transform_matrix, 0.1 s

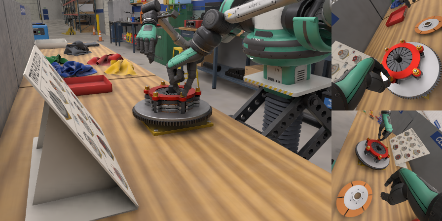R 424 -271 166, 0 0 -100, 49 87 0, 10, tips 15 29 125, 15 64 126, 6 44 75, -10 40 66, -22 39 59. L 452 82 122, -1 -1 -100, -69 72 0, 0, tips 11 -37 124, 17 -57 124, 7 -45 63, -10 -42 57, -22 -41 51. Base. Camera 797 820 342, -35 -88 -32, -93 37 -1
right matrix: -0.869 0.494 -0.003 0.424 0.494 0.869 0.001 -0.271 0.003 -0.001 -1.000 0.166; gripper: 0.010; thumb: 0.015 0.029 0.125; index: 0.015 0.064 0.126; middle: 0.006 0.044 0.075; ring: -0.010 0.040 0.066; little: -0.022 0.039 0.059
left matrix: -0.723 -0.691 -0.011 0.452 -0.691 0.723 -0.005 0.082 0.012 0.004 -1.000 0.122; gripper: 0.000; thumb: 0.011 -0.037 0.124; index: 0.017 -0.057 0.124; middle: 0.007 -0.045 0.063; ring: -0.010 -0.042 0.057; little: -0.022 -0.041 0.051
base: 0.000 0.000 0.000

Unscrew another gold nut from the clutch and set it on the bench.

right matrix: -0.869 0.494 -0.002 0.423 0.494 0.869 0.002 -0.272 0.003 0.001 -1.000 0.165; thumb: 0.015 0.030 0.125; middle: 0.006 0.043 0.075; ring: -0.010 0.040 0.067; little: -0.021 0.039 0.060
left matrix: -0.474 -0.881 -0.009 0.449 -0.881 0.474 -0.008 0.078 0.012 0.004 -1.000 0.123; thumb: 0.020 -0.051 0.119; index: 0.017 -0.050 0.121; middle: 0.006 -0.045 0.063; little: -0.021 -0.041 0.052
